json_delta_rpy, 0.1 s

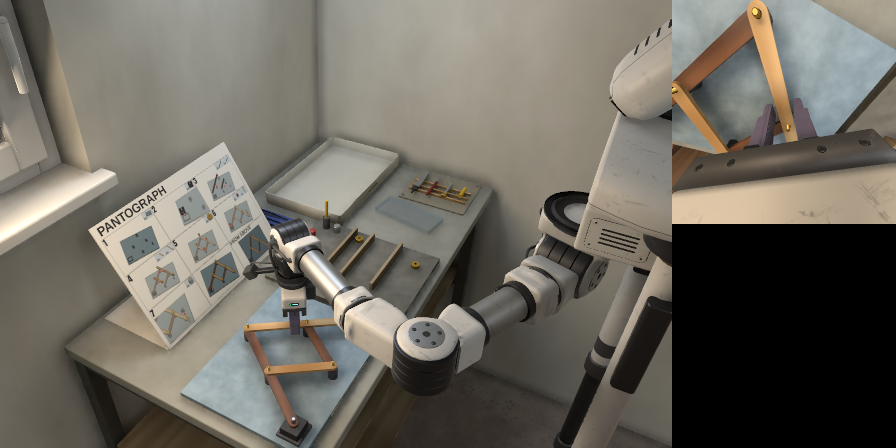R 714 181 51, 0 1 -100, 58 -82 0, 26. Camera 227 890 928, 39 -71 -59, -87 -48 1

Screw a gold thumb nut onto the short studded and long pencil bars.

{"arm": {"position": {"x": -1.5, "y": -1.4, "z": 9.4}, "rotation": {"roll": 0.0, "pitch": 0.0, "yaw": 2.2}, "grip": 0.29}}
